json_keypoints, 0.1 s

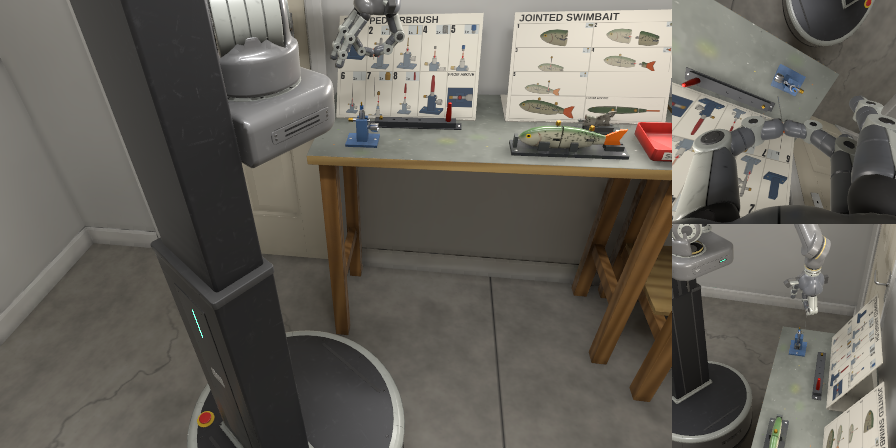R 546 198 1059, -8 6 -99, -85 51 10, 0, tips 0 -12 157, 30 94 177, 0 8 159, -30 95 176. Base. Camera -343 -645 1471, 51 60 -62, 73 -68 -7
{"arm": {"points": [555.3, 190.1, 1178.1, 554.2, 192.5, 1057.7, 537.1, 202.8, 1059.7], "thumb": [0.0, -12.2, 157.2], "index": [30.3, 94.2, 176.6], "middle": [0.0, 8.2, 159.4], "ring": [-30.3, 95.0, 175.9]}, "base": [0.0, 0.0, 0.000]}

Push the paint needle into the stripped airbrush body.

{"arm": {"points": [529.6, 204.2, 1187.9, 528.1, 205.9, 1067.5, 512.2, 217.9, 1069.6], "thumb": [0.0, -10.4, 156.5], "index": [30.3, 94.1, 176.6], "middle": [0.0, 3.5, 157.0], "ring": [-30.3, 94.9, 176.0]}, "base": [0.2, 0.0, 0.000]}
